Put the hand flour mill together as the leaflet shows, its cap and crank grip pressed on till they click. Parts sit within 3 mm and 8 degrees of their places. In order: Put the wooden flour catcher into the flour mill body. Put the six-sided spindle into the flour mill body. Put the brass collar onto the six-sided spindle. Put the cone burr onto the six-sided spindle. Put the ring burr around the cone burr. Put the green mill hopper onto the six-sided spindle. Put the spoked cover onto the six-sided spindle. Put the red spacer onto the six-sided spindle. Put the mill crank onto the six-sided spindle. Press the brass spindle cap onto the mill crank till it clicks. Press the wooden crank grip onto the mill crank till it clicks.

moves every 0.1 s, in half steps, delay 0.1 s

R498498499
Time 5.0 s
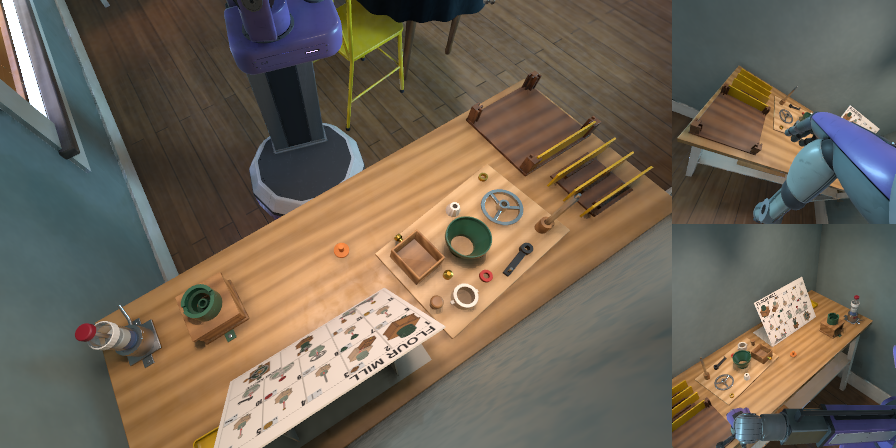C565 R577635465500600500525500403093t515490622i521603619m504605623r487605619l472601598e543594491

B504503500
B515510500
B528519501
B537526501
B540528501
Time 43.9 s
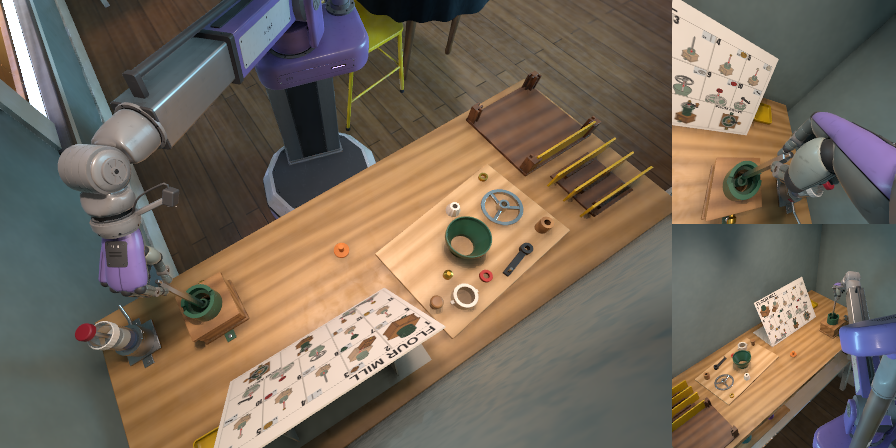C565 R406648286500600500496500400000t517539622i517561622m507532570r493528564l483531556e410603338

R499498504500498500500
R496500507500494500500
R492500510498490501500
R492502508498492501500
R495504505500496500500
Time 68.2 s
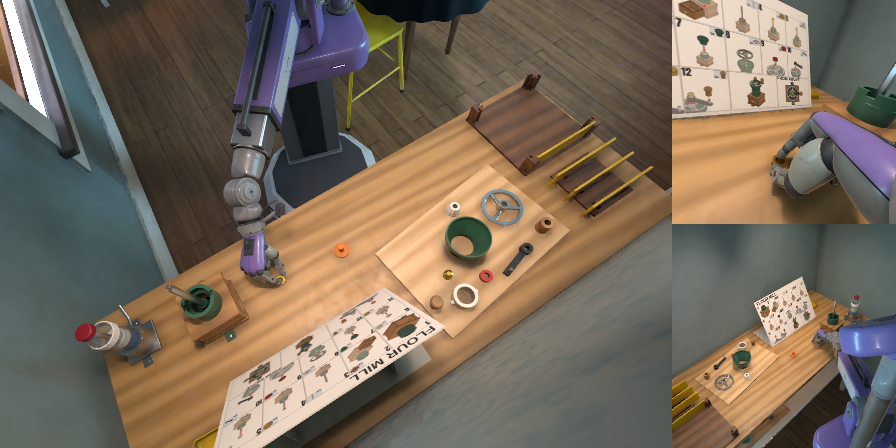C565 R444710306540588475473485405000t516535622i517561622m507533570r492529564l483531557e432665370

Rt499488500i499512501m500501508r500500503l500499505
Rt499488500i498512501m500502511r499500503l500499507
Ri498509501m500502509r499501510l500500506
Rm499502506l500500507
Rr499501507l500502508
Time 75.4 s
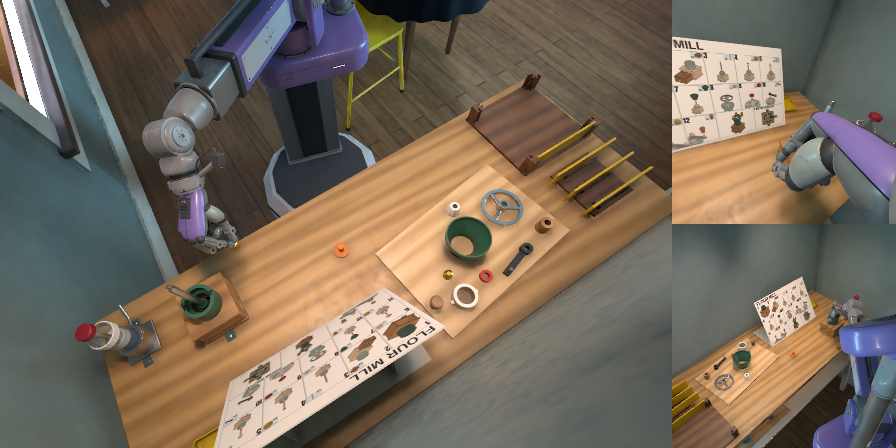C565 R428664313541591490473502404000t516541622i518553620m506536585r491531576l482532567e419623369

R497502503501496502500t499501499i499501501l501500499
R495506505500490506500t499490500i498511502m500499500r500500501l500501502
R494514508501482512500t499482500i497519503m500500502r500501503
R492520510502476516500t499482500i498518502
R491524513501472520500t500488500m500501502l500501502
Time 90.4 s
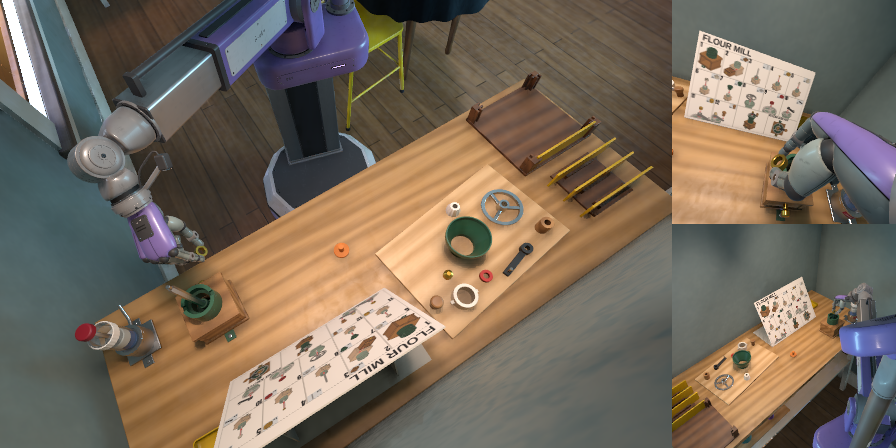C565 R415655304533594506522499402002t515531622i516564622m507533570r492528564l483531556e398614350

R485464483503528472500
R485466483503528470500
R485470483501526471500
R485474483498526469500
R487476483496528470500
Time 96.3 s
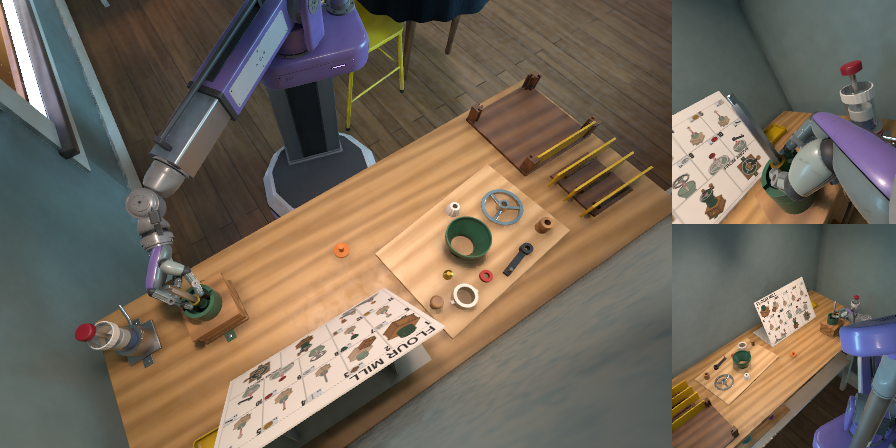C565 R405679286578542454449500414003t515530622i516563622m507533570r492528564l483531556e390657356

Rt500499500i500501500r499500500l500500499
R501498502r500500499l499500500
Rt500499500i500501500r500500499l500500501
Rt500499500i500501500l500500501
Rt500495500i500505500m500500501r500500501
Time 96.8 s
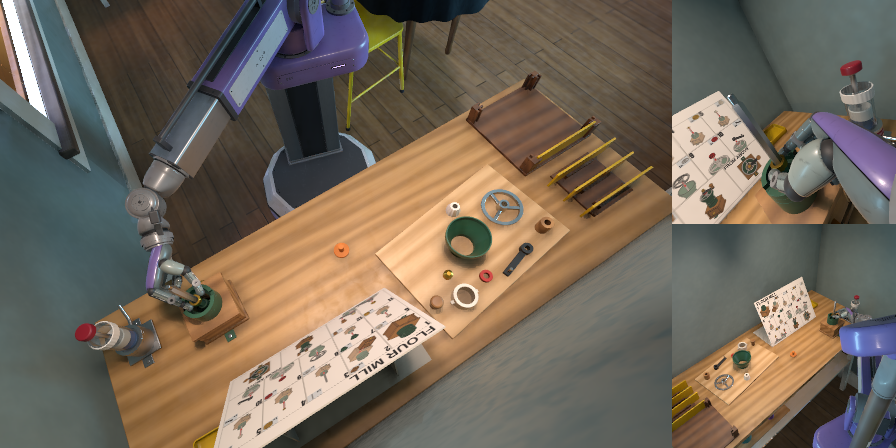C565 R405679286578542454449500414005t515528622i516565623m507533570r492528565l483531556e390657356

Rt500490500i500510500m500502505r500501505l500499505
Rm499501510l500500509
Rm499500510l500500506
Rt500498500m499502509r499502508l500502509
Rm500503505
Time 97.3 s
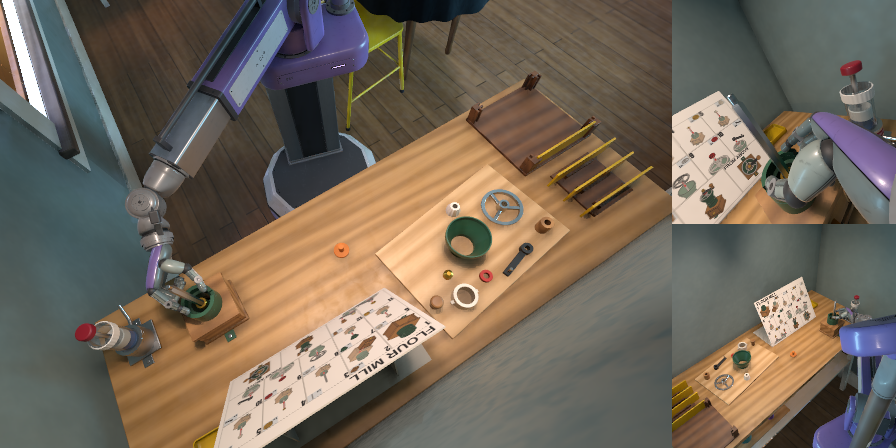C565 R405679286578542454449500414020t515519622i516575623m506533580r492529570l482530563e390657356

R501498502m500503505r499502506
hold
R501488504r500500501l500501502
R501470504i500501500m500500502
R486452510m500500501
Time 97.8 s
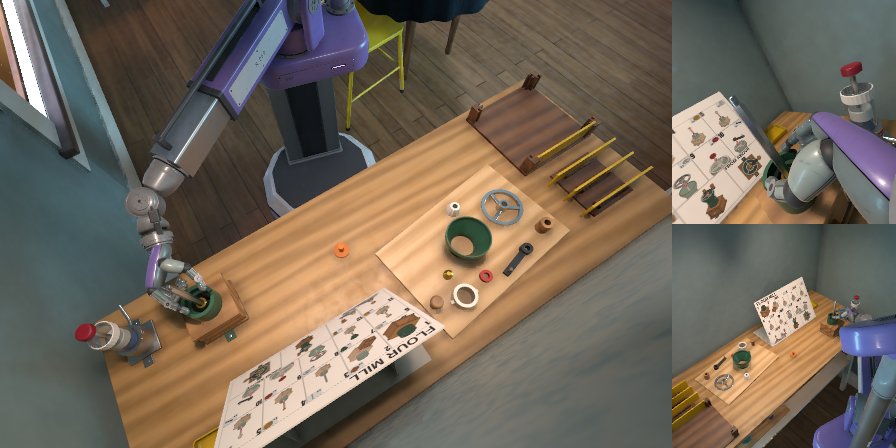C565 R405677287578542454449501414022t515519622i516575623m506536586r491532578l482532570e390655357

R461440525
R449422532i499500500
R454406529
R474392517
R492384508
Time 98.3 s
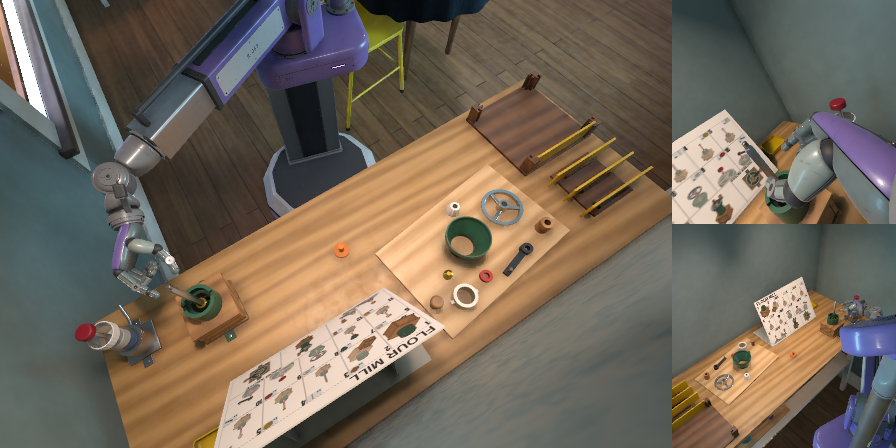C565 R396659292578543454449501414022t515519622i515576623m506536587r491531578l482532570e384643361

R519390508501500502500
R549404512502502506500
R580440520504506507500
R600482525504506509500
R610516527507506511500
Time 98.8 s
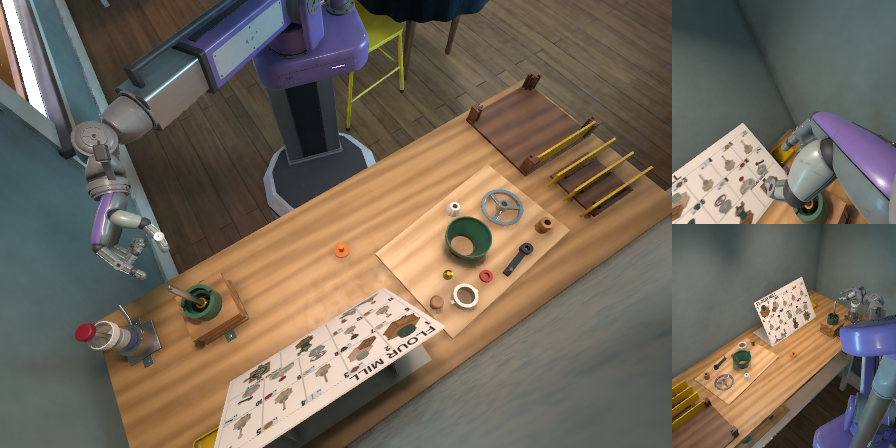C565 R406638295575547453447500415022t515519622i515576623m506536587r491531578l482532570e391622364

R612530526507506513500
R611534522507508513500
R612536518507506511500
R613534514507506511500
R614534509509506510500
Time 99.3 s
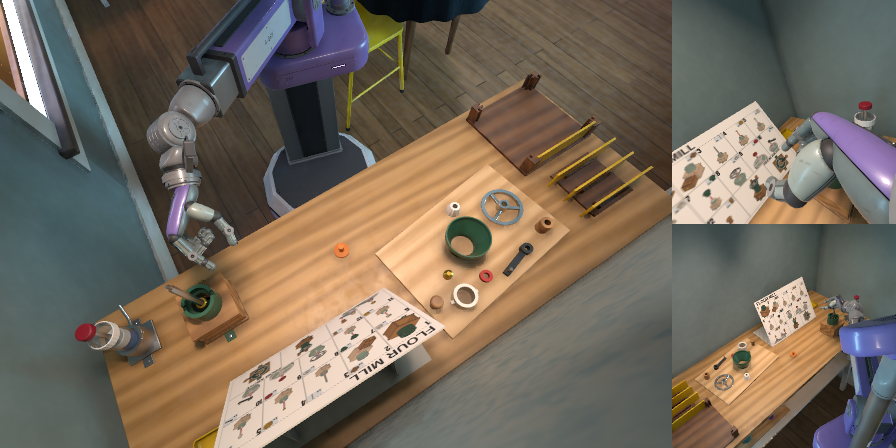C565 R434646300567557452442500419022t515519622i515576623m506536587r491531578l482532570e419624371

R615534505509506512500
R616536500509506512500
R614534501509506510500
R615532503507506511500
R614532509507506511500
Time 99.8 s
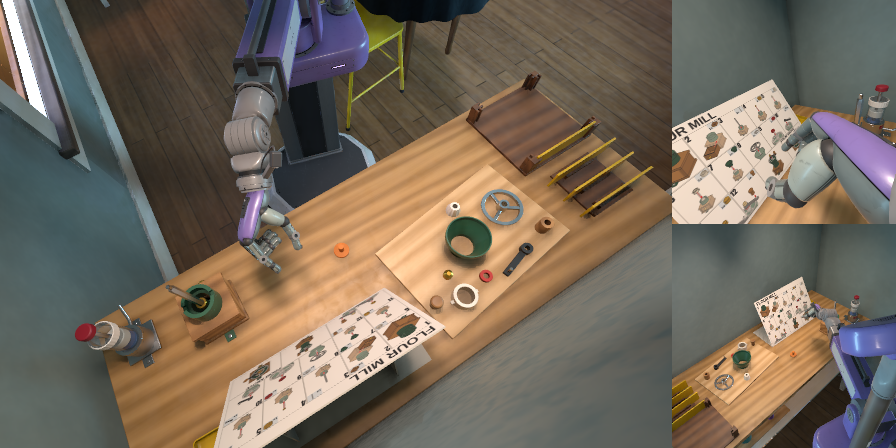C565 R462656301558566453437500422022t515519622i515576623m506536587r491531578l482532570e446627372

R612532516509506510500
R610532525508506508500
R608532534508506508500
R608532540508504508500
R605530547508504508500
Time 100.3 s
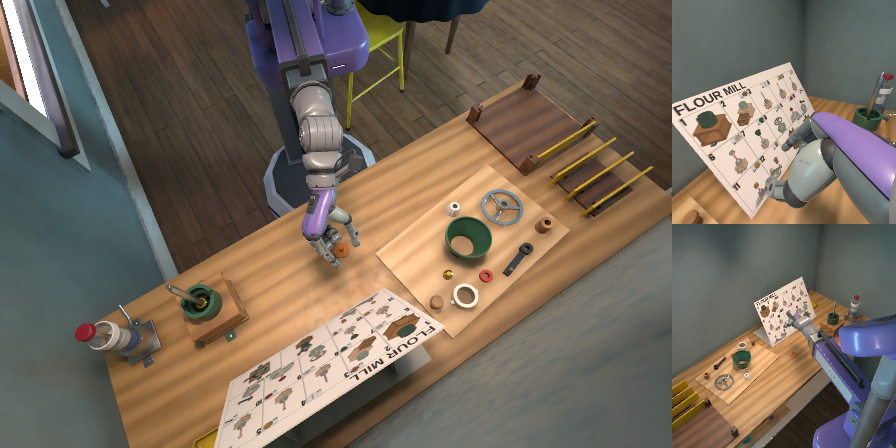C565 R490665306550574455433500426022t515519622i515576623m506536587r491531578l482532570e473631375

R601530552508504508500
R599530555508506508500
R600530556510506508500
R600530558510506508500
R597532561511504510500
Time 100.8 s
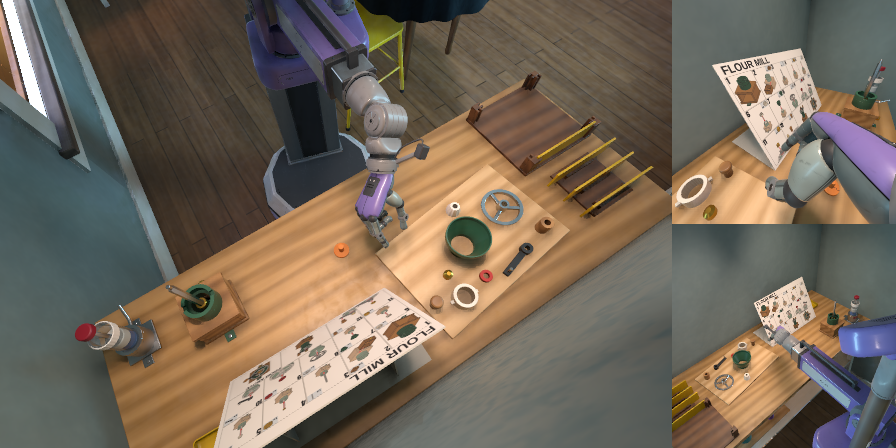C565 R516673319542580458429500430022t515519622i515576623m506536587r491531578l482532570e498635383

R593534562511504510500
R591534563510504508500
R590534565510506508500
R588534568511506510500
R587536570513506509500
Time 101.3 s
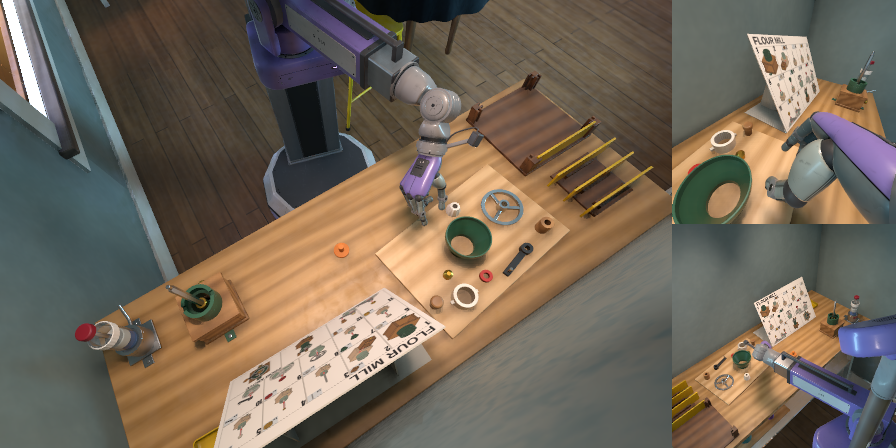C565 R542683337532587463425499434022t515519622i515576623m506536587r491531578l482532570e527640394

R582538567512506507500
R574544561510504508500
R555546543508504506500
R529544523
R506532507
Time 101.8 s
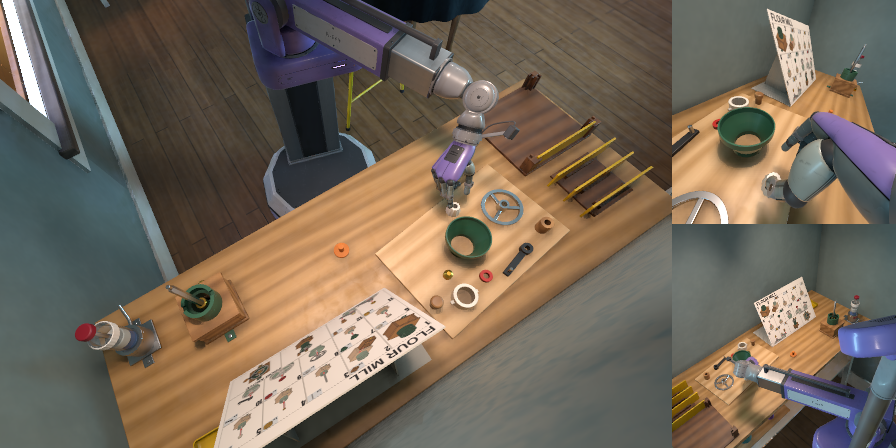C565 R558694350525591467422499437022t515519622i515576623m506536587r491531578l482532570e545648401

R499516502
hold
hold
hold
R498512501502498499500
R496524501
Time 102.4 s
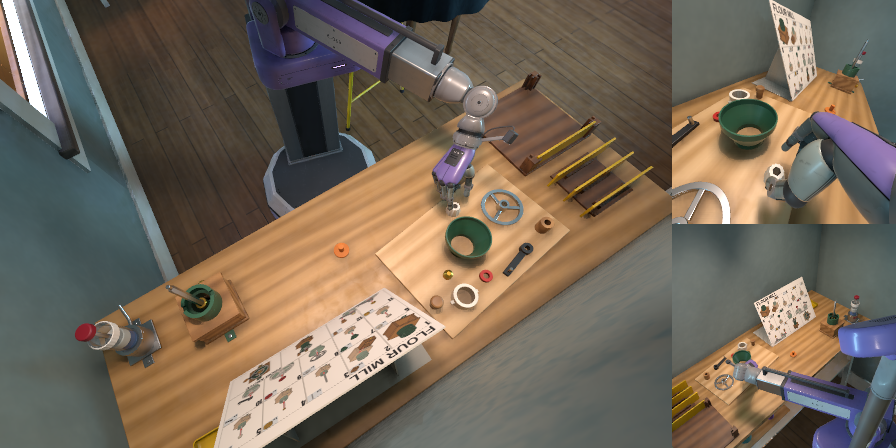C565 R558696350525591468422499437022t515519622i515576623m506536587r491531578l482532570e544649401

R496534501500498500500
R498534501
R498532501500498500500
R498526501
R498514501
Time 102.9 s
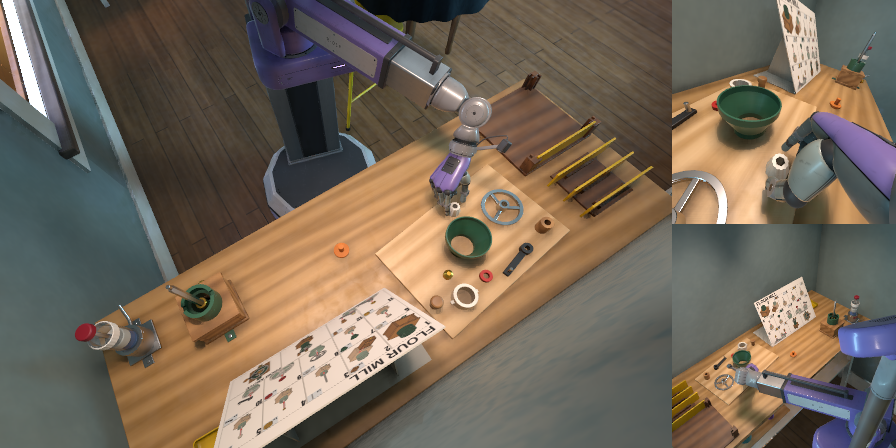C565 R558705350526591469423500436022t515519622i515576623m506536587r491531578l482532570e544657401

R498504501
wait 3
Rt500502500i500499500
Rt500505500i500496500
Rt500505500
Rt500505500
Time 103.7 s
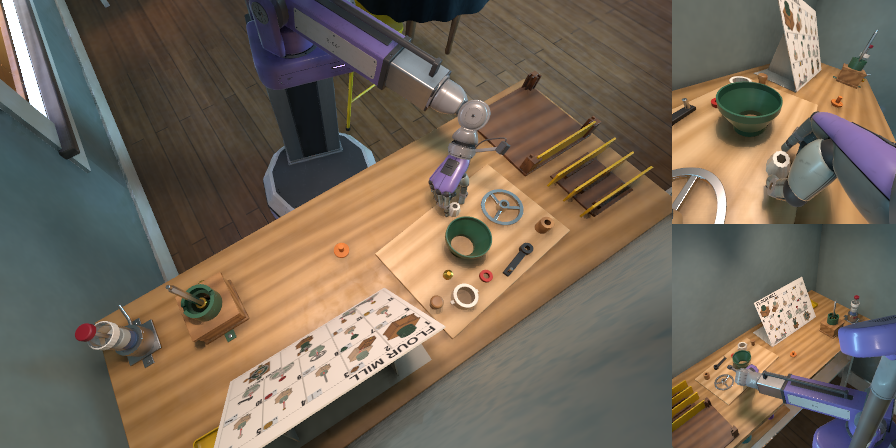C565 R558706350526591469423500436019t515522622i515574623m506536587r491531578l482532570e544657401

Rt500504500i500497500
Rt500504500
Rt500505500i500498500
Rt500505500i500497500
Rt500505500
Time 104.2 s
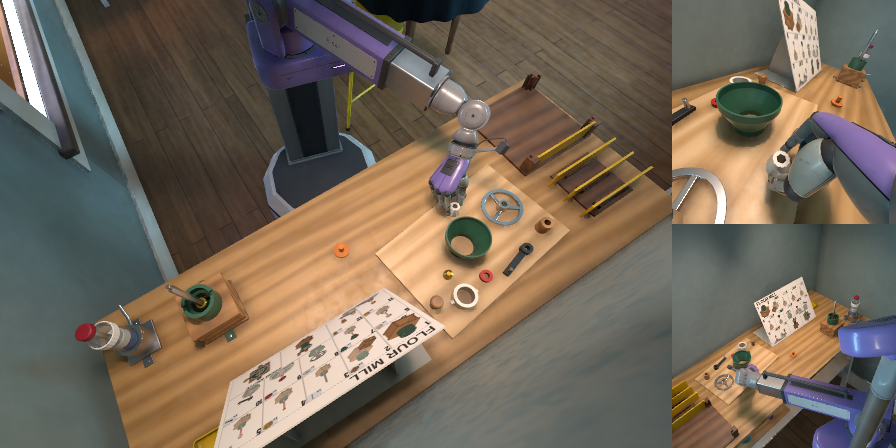C565 R558706350526591469423500436010t515528622i515570623m506536587r491531578l482532570e544657401

Rt499500500i500497500
Ri500497500
Ri500496500
Ri501495499
Rt500505499i500497500
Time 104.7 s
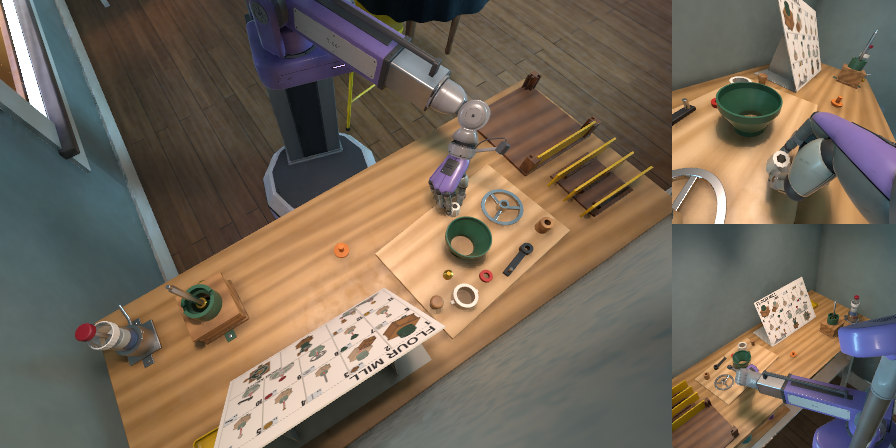C565 R557706350526591469423500436008t515528622i515567623m506536587r491531578l482532570e544657401

Rt501511497i501493499m500499497r500499496l501499498
Rt501513496i501491499m500498496l502499496
Rt501512496i501490498m500498496r500499496
Rt501512496i502488498m500498496r500499496l502500496
Rt500509498i501491499m500498496r500499496l501499496
Rm500499496r500499496l501499496
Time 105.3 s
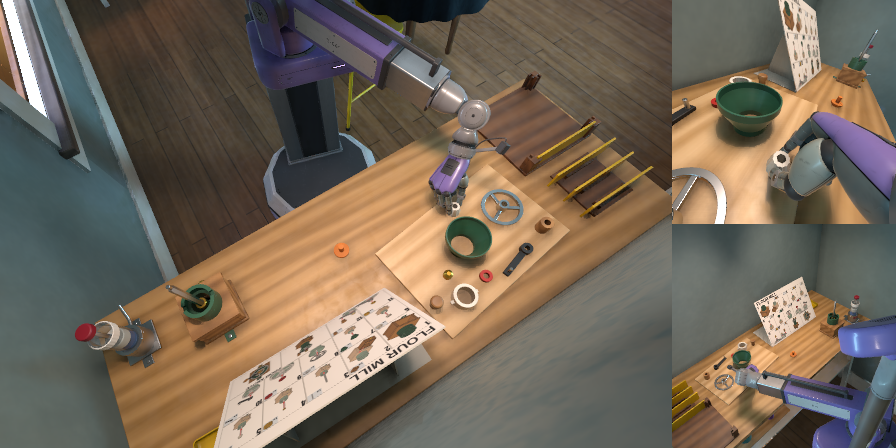C565 R558706350526591469423500436004t515531622i515566623m506534582r492530574l483531565e544657401

Rm500499496r500499496l501499496
Rt501510497i501492499m500499496r500499496
R498490501m500499496r500499496l500500498
R498472501m500499496r500499496
R489446497
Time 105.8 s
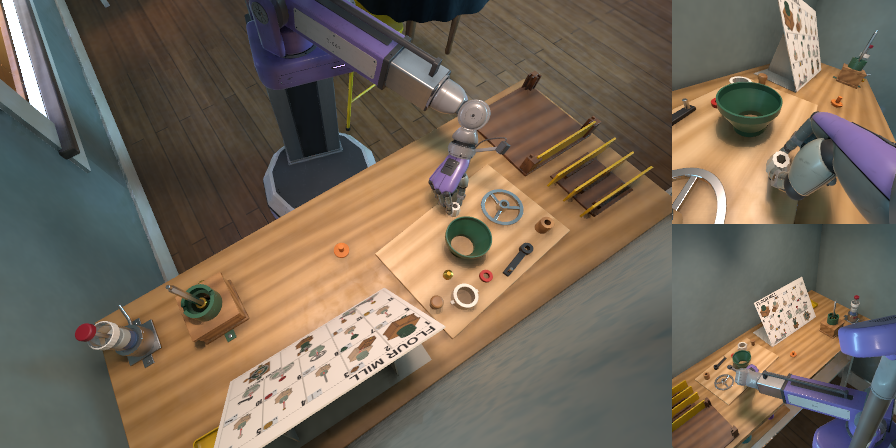C565 R557705350526592469423500436004t515530622i515566623m506532576r492529569l484530560e544657401

R472424489m500500497r500500497l501501499
R446422477500502500500t501511497i501491499
R420434463t501513496i501489498m500500497r500500497l501501499
R403450455t502515495i502488497r500500497
R397458453499504498500t502517494i502486497
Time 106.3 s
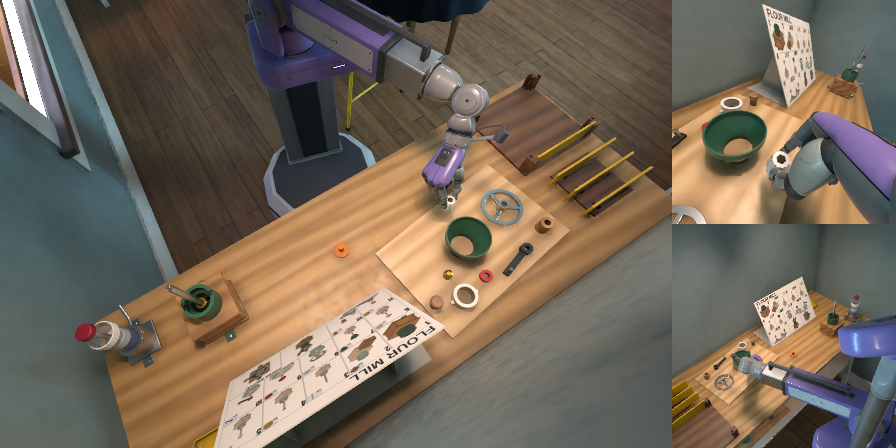C565 R546689344526592469423500436004t515530622i515565623m507532572r492528566l484531558e531642397

R397460453t502518493i502484496m500500499
R397458453498504501500t502519493i503481496r500501498
R397458453m500500499
R395458453498504501500
R395460453r499500498
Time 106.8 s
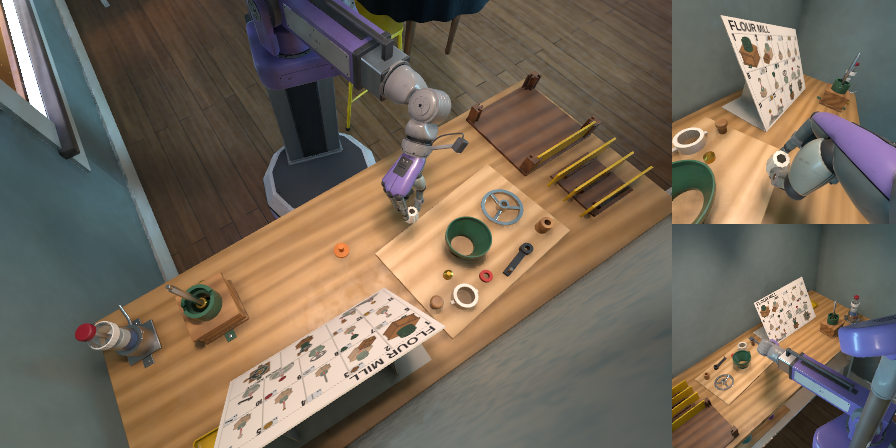C565 R520679333526591469422501438003t515531622i516565623m507532570r492529565l483531557e510634388

R395460453498504501500
R395460455499504502500
R395458455
R395458455498504501500
R393460456
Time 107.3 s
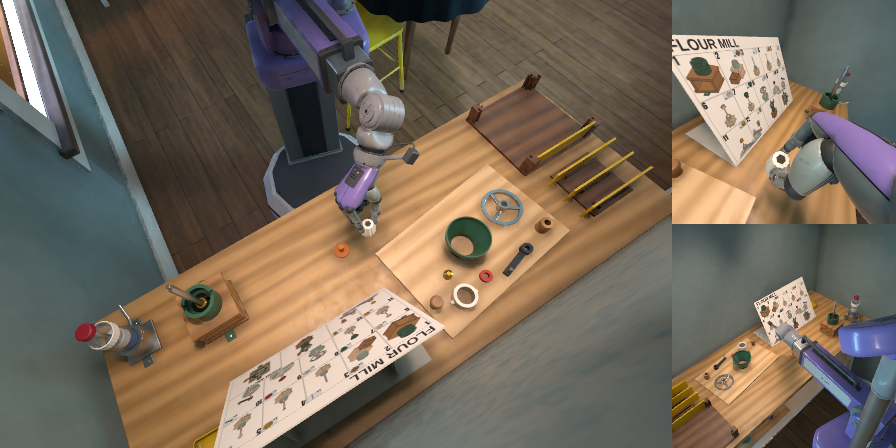C565 R494669321525591468420500440003t515530622i516565623m507532570r492529565l483531557e490626379

R392460458500504500500
R392460460
R392458460498504501500
R393458462498504501500
R393458462
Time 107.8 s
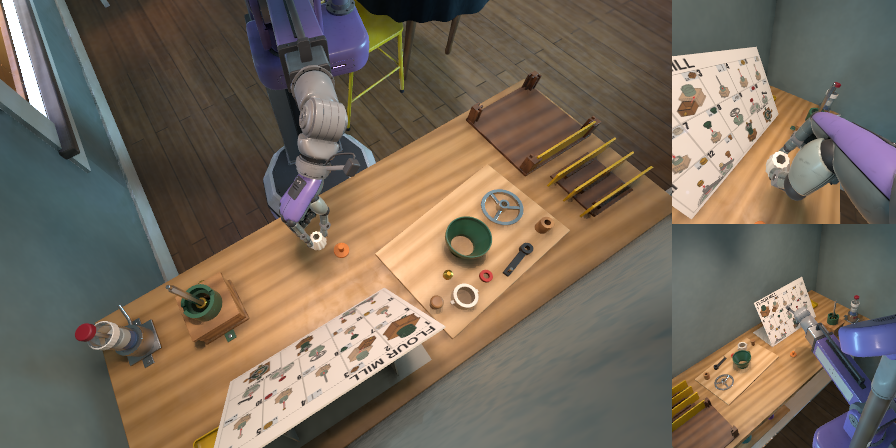C565 R470660311524591467419501442003t515530622i516565623m507532570r492529565l483531557e473620371

R393458462501504502500
R393458462
R393458462498504501500
R392460460498504501500t504520493i502483496
R394460460498504501500
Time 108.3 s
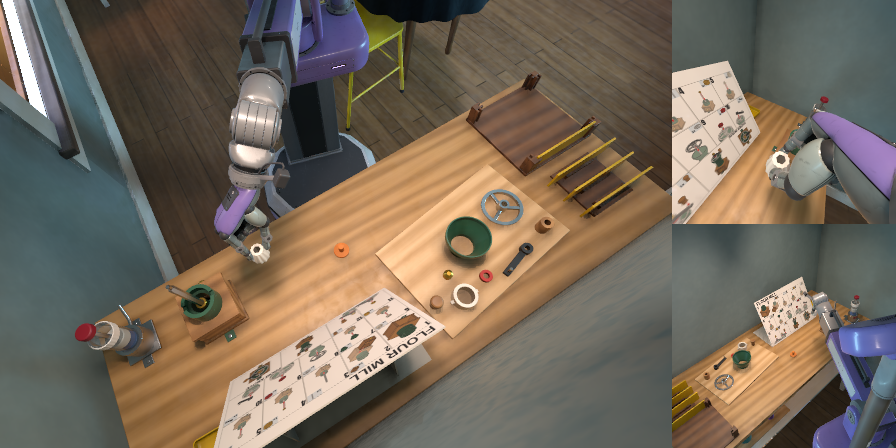C565 R441649301523591467417501444003t515530622i516565623m507532570r492529565l483531557e448610359

R396460459499504502500
R396458459
R398458459498504501500
R401460460
R421478469500504500500
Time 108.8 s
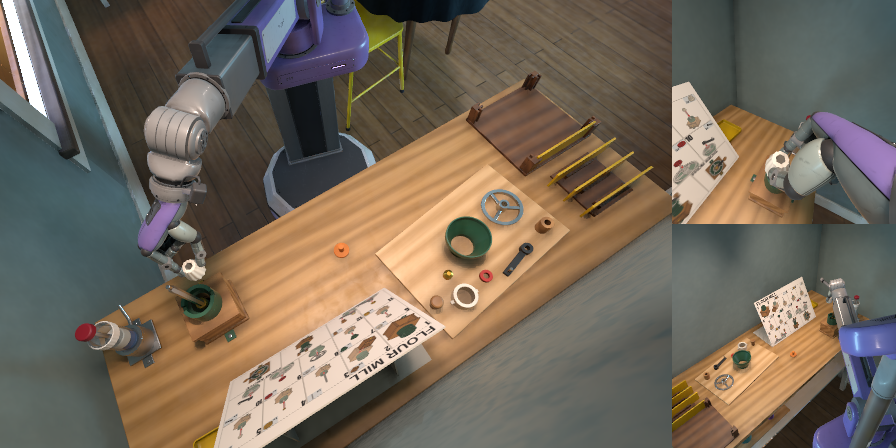C565 R418640291522591466416500446003t517530622i516564623m507532570r492529565l483531557e432603350

R452502482
R480516493t501520493
hold
hold
hold
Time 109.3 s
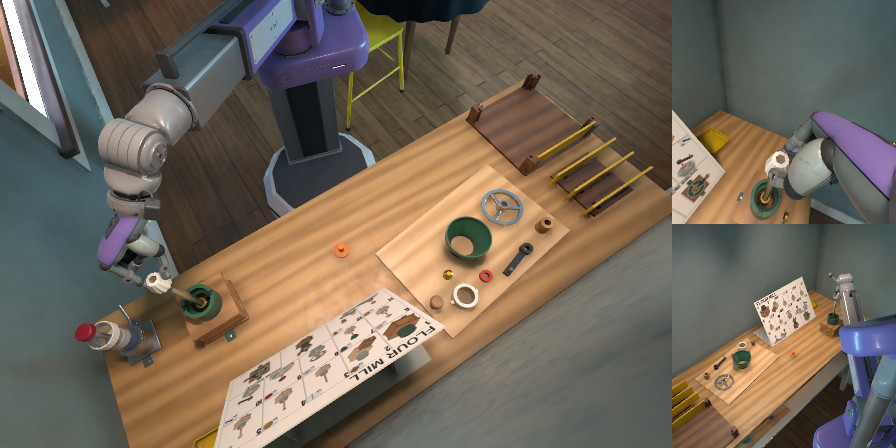C565 R406640286522591466415501447003t516530622i516564623m507532570r492529565l483531557e422602345

R501498502
hold
R499502502501500502500
R499506502501498502500
R498510501502498501500
R498510501502498501500
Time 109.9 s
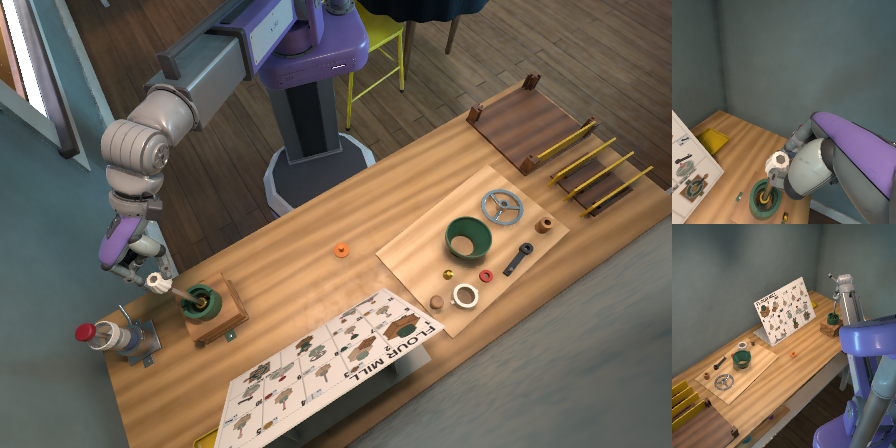C565 R406641286521592466415500447003t516530622i516564623m507532570r492529565l483531557e422603345

R500510500502498501500
R501512502
R501512502
R499510502502500499500
R499510502
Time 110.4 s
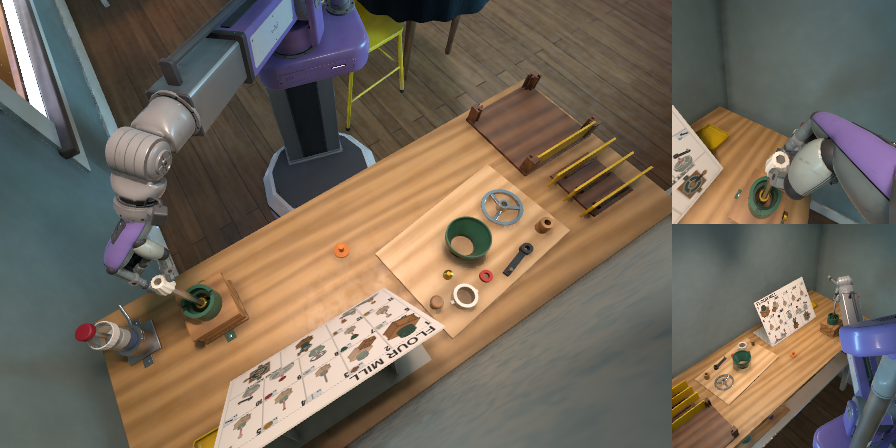C565 R406644286521592468416500446003t516530622i516564623m507532570r492529565l483531557e422605344

R499510502
R501510502
R501508502
R501510502
R499510502
